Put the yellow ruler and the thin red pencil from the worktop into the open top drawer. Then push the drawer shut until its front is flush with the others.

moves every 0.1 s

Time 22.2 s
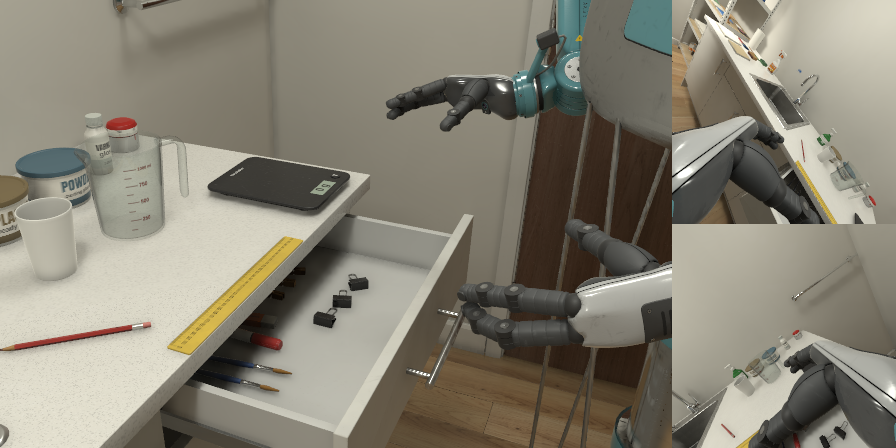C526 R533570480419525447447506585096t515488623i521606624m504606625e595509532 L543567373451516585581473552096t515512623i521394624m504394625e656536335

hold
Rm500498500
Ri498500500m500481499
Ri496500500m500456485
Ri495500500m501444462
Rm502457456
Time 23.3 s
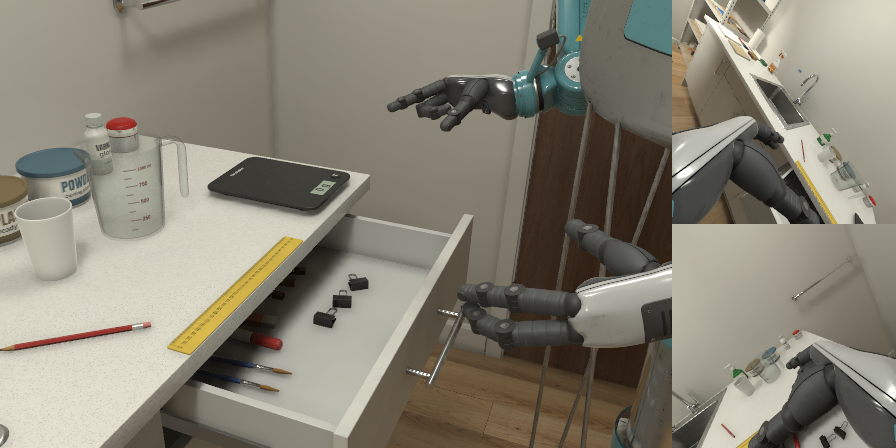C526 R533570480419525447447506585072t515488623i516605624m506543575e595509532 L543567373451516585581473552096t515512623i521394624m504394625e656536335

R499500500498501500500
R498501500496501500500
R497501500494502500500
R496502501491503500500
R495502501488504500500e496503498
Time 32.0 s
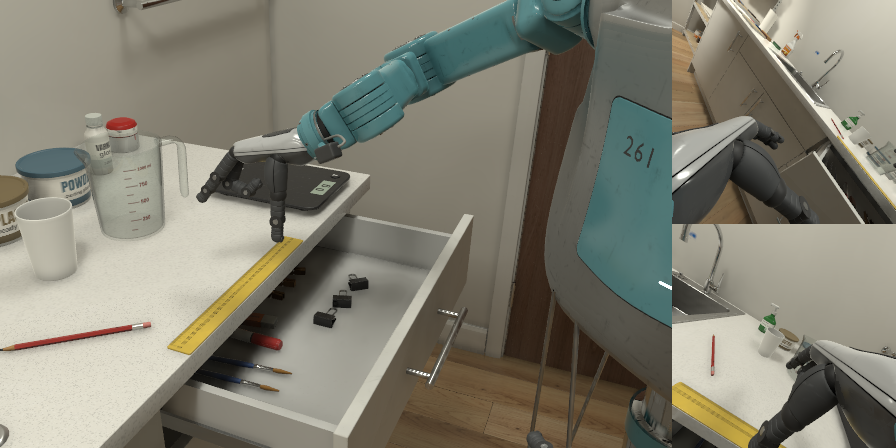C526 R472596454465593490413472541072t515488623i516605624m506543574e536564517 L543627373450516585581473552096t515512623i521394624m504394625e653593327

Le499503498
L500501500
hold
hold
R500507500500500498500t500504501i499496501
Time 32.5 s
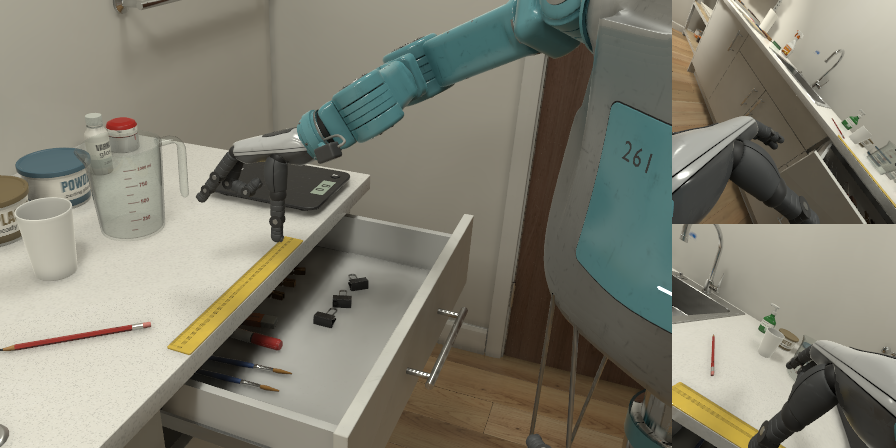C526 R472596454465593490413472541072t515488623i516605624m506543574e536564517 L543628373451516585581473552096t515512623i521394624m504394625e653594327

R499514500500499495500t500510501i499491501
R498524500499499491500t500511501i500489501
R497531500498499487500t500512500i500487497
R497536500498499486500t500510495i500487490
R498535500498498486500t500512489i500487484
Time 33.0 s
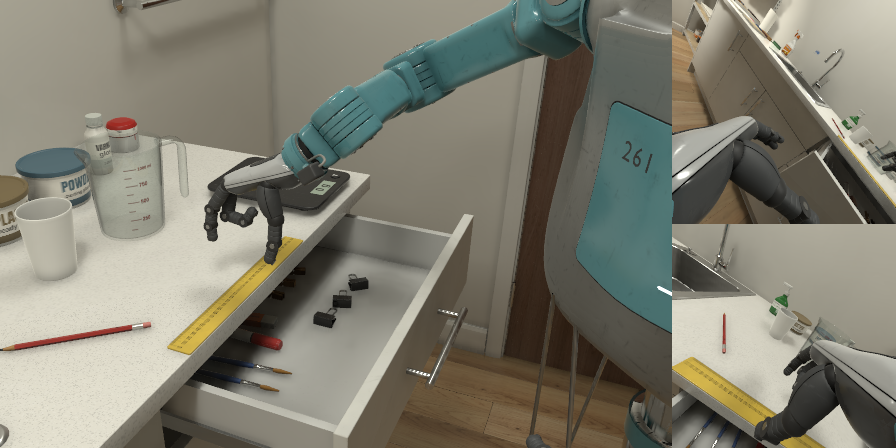C526 R472609453482598487409488540047t515503624i515587622m506543574e536567516 L543628373451516585581473552096t515512623i521394624m504394625e653594327

R499528500499499489500t501512483i501490485
R499518500499499493500t500507489i500497493
Rt500505492i501498497
R500502500t499501499i500499500
Rt500505499i501495498m500500498
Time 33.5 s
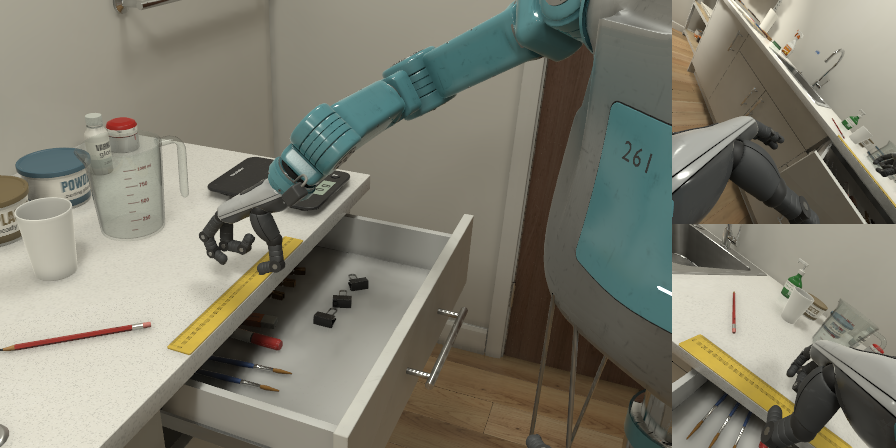C526 R472617453494599485408500539030t516516608i516578608m506543574e536569514 L543628373451516585581473552096t515512623i521394624m504394625e653594327

Rt500501499i500499499m501500500
Ri500501500m500500501
R500502500m500500501
R500506500
R500510500
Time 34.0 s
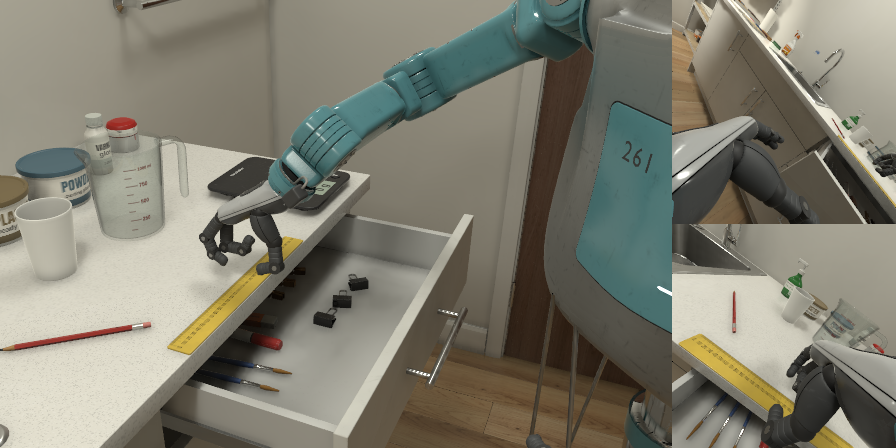C526 R472618453493599485408499539029t516517607i516577608m506543574e536569514 L543628373451516585581473552096t515512623i521394624m504394625e653594327

R500513500
R500514500
R500512500e500501499
R500510500
R500508500
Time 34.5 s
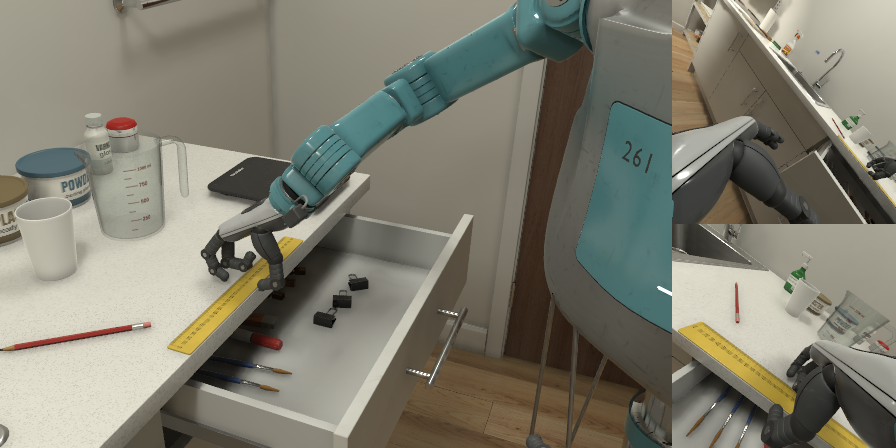C526 R472625453493599486408499539029t516517607i516577608m506543574e537571513 L543628373451516585581473552096t515512623i521394624m504394625e653594327

R501506500
R500503500
R500503500500500499500
hold
R501502500
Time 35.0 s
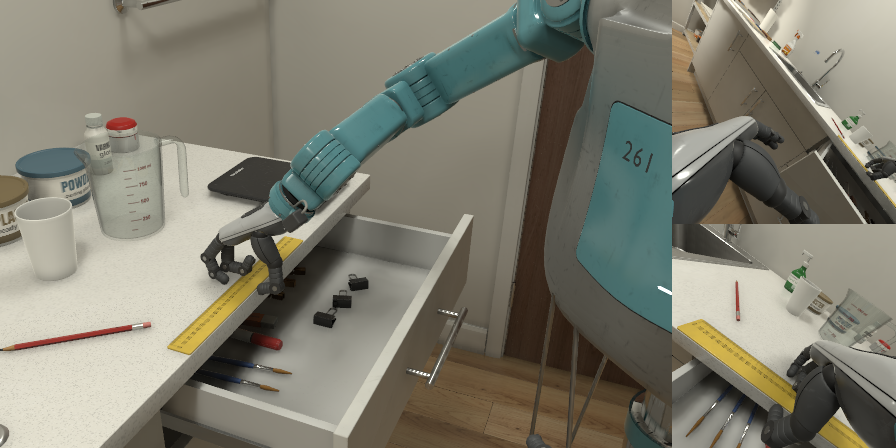C526 R472626453493599486408499539029t516517607i516577607m506543574e537571513 L543628373451516585581473552096t515512623i521394624m504394625e653594327

Rt501504499i500498501
Rt501506499i500496501
hold
Ri500495501
Ri500495500
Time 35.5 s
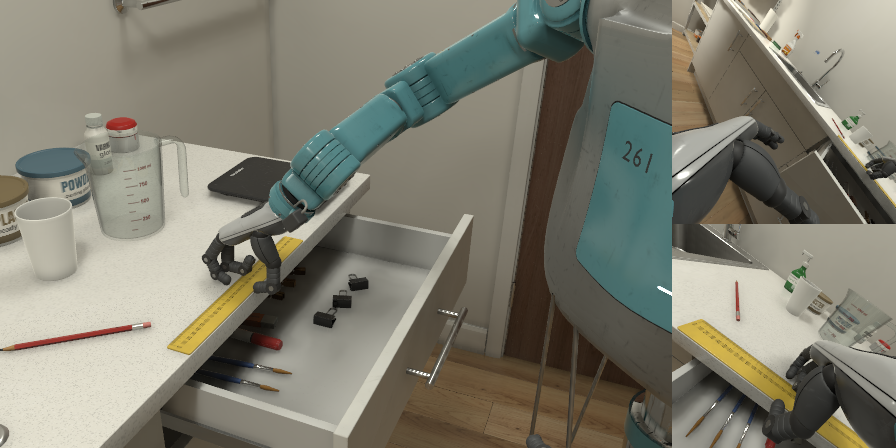C526 R472626453493599486408499539021t517522606i517573607m506543574e537571513 L543628373451516585581473552096t515512623i521394624m504394625e653594327

Rt500501500
Rt499496500i500495500
hold
Ri500496501
Ri500496501
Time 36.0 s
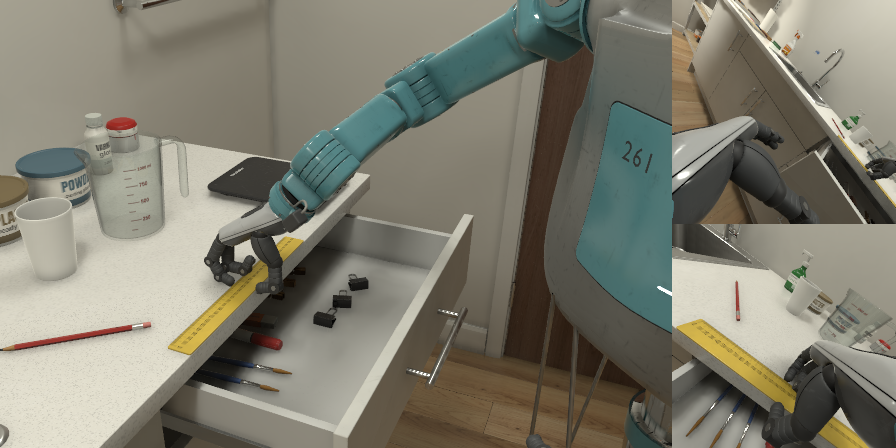C526 R472626453493599485408500539022t516519606i517567607m506543574e537571513 L543628373451516585581473552096t515512623i521394624m504394625e653594327

Ri500496501
Ri500496500
Ri500495500
hold
Rt500501500i500499500
Rt500504500i500498499m500500497
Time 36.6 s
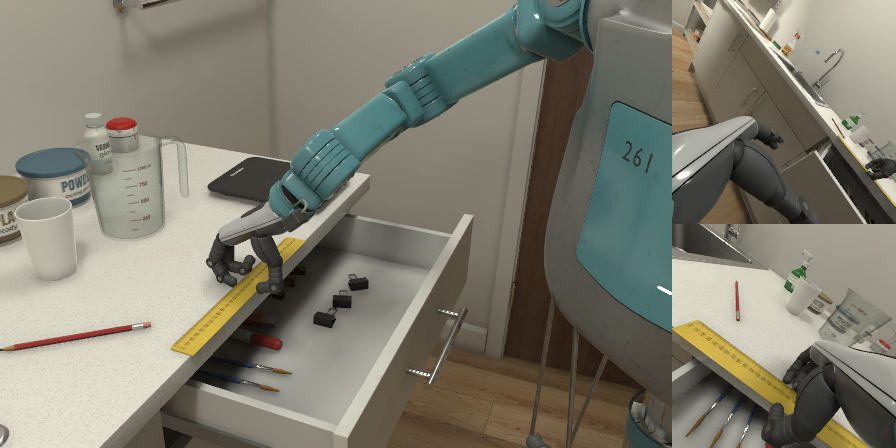C526 R472626453493599485408500539020t516518606i518563608m506543574e537571513 L543628373451516585581473552096t515512623i521394624m504394625e653594327

R501502500
R501498500t500504499i500497499m500500497
R500495500i501496499m500500497
R499491500t500502499m500500497
R500490500t500501499m500500497
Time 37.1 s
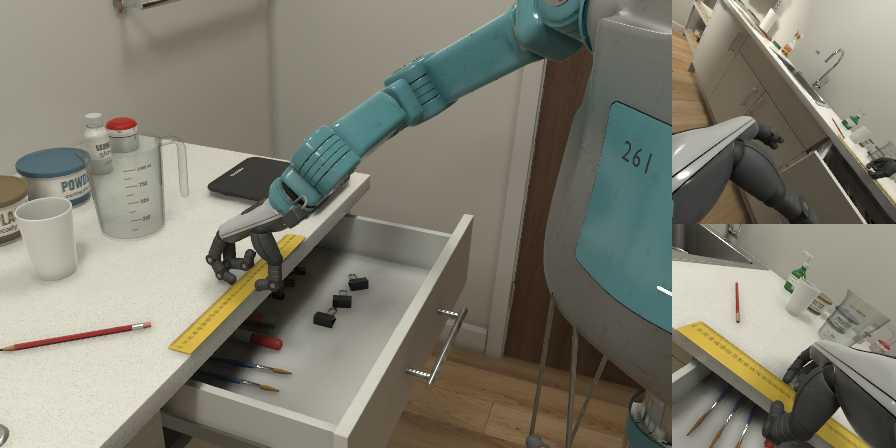C526 R472624453494599486408500539019t517521607i518565608m506544569e537570513 L543628373451516585581473552096t515512623i521394624m504394625e653594327

R501489500t499500499i500497498m500500497
R502489500
R503488501i500496498m500501500
R505487501t500501500m500500501
R506487501
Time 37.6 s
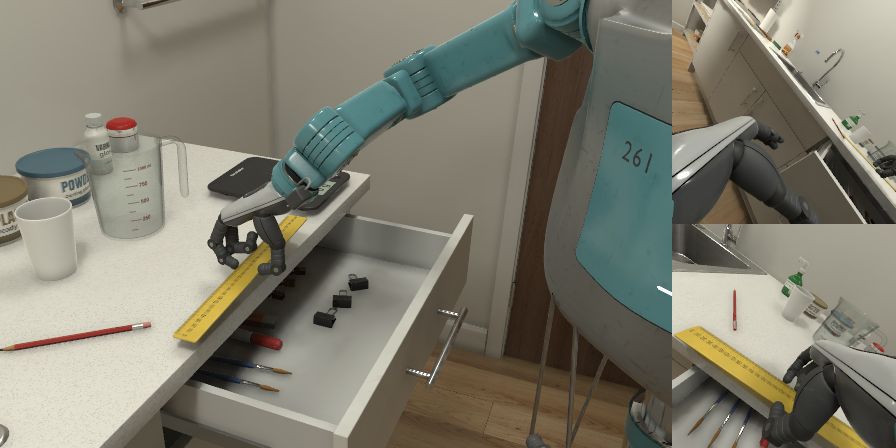C526 R473619454494599485408500539020t516520606i518564608m506544567e537568515 L543628373451516585581473552096t515512623i521394624m504394625e653594327

R506489500
R503494500
R501498501
hold
hold
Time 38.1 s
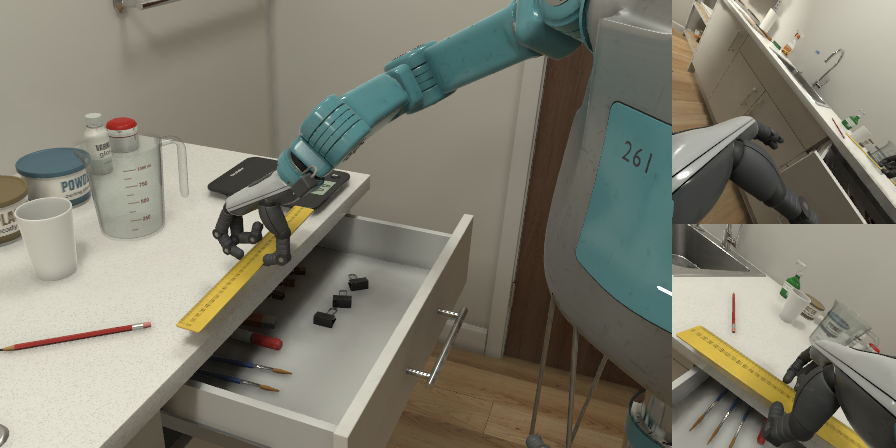C526 R475615454494599485408500539019t516520607i518564608m506544568e537567516 L543628373451516585581473552096t515512623i521394624m504394625e653594327

hold
R506498500
R513495501500500499500
R523491502499500498500
R532489503499500497500
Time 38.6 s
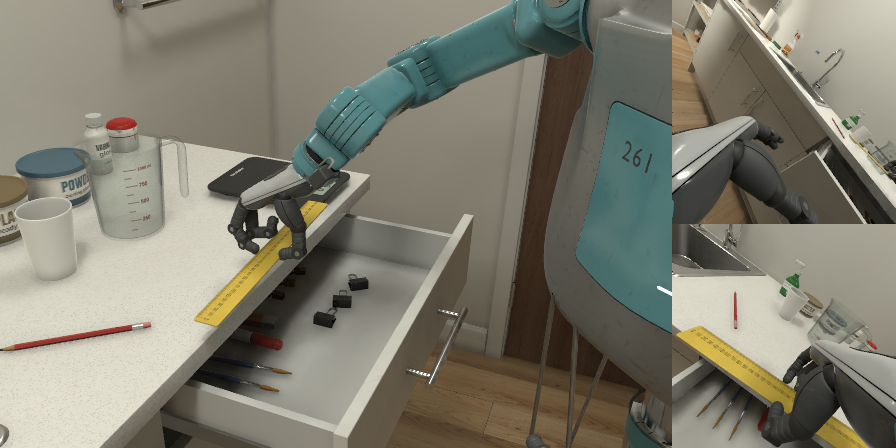C526 R482612454496599485408502539019t516520607i518564608m506544568e538565518 L543628373451516586581473552096t515512623i521394624m504394625e653594327

R542494505499500496500
R548504505498500495500e512486517
R542522505499500496500t499502499e513494513
R529539503499500497500e513506505
R515551501m500500499
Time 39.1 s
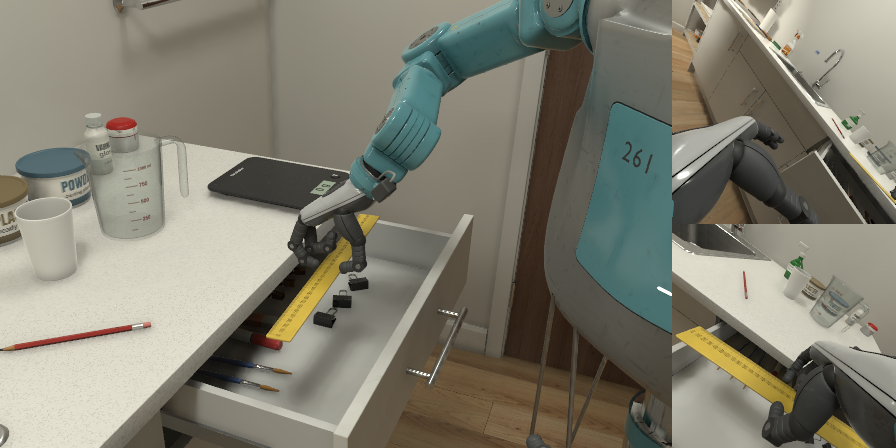C526 R502622456501598482408508539019t516520607i518564608m506544568e544562525 L543628373451516585581473552096t515512623i521394624m504394625e653594327

R505556501t500501499
R501556501m500501500
R501553500m500500501
R500546500500500500500t499501499
R500537500t499502499m500500499
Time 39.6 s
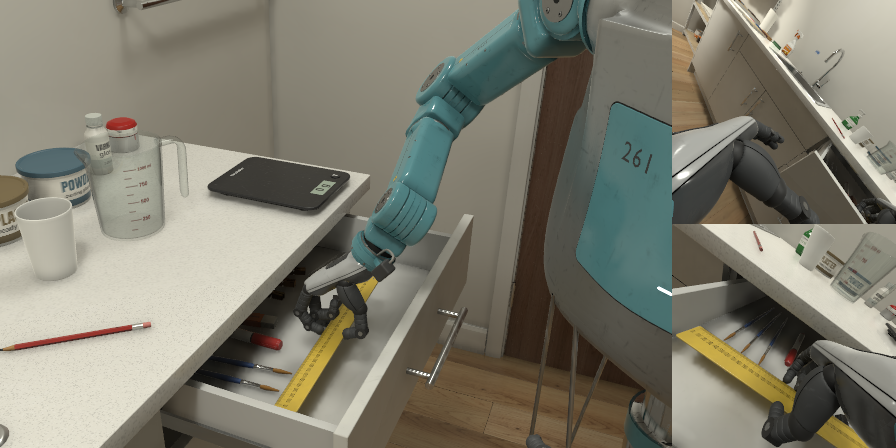C526 R502649456502598482408509539020t516520607i518564608m506544568e550575520 L543628373451516585581473552096t515512623i521394624m504394625e653594327

R500526500e503510492
R500519500t500503499i501496498e501507494
R499516500m500500498e501506495
R500515500t500501499i501497499m500500499
R500513500t499500499m500500501
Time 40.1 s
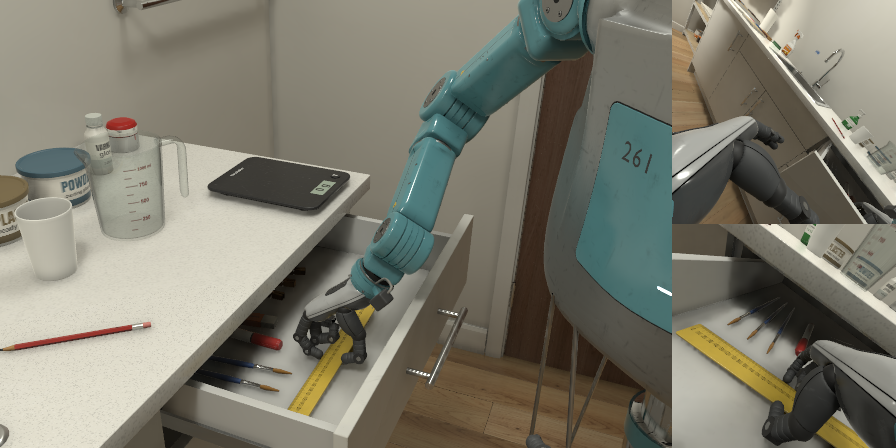C526 R502659456502598482408509539019t517520607i518565608m506544566e552579516 L543628373451516585581473552096t515512623i521394624m504394625e653594327

R500511501
R501506500
Rm500500501
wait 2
Ri500499500
Rt500500501i500499500
